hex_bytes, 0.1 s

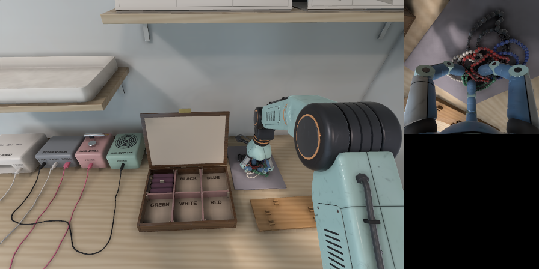R 215 611 522, 0 100 0, 93 0 38, 28, tips 0 -22 132, 20 11 133, -19 11 132. Base. Head -8 40. Camera 1407, 0 64 77, 100 0 0

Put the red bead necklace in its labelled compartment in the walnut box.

800800800800800800D8580083D7FF7BE7DA8018357E7801800800800800800
